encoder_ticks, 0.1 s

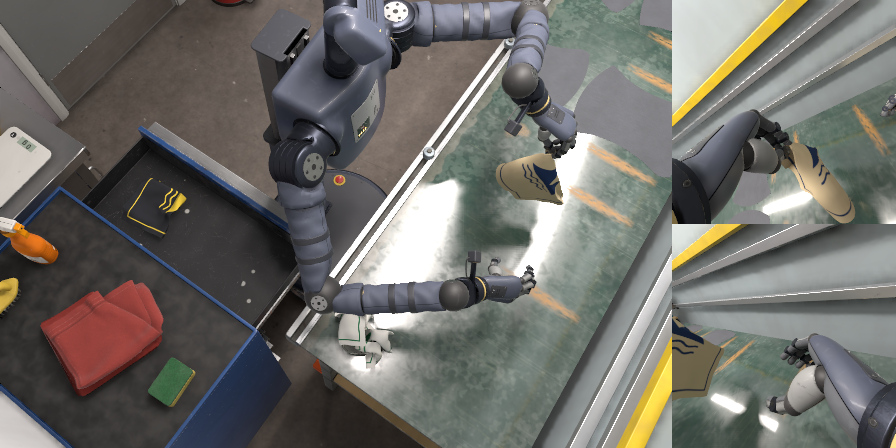R joints 34 35 -32 94 74 -45 29, 605 -92 163, -2 79 -61, 98 13 13, 62, tips 15 8 125, 21 85 125, 4 85 125, -13 86 122, -27 88 109. L joints 91 35 -65 113 55 -105 73, 545 124 367, 13 1 -99, -98 -13 -13, 0, tips 14 -50 120, 22 -58 125, 4 -57 125, -12 -53 122, -28 -55 110. Torso joints 708. Base. Camera 483 -711 1581, -21 32 -92, 86 51 -2
2430,2443,1688,3118,2894,1535,2374,62,15,8,125,21,85,125,4,85,125,-13,86,122,-27,88,109,3086,2446,1304,3337,2675,857,2875,0,14,-50,120,22,-58,125,4,-57,125,-12,-53,122,-28,-55,110,708,0,0,2048

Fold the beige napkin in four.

2430,2442,1688,3118,2893,1535,2375,62,15,8,125,21,85,125,4,85,125,-13,86,122,-27,88,109,3086,2446,1304,3338,2674,856,2875,0,21,-79,101,20,-35,115,4,-46,119,-12,-52,122,-28,-55,110,708,0,0,2047
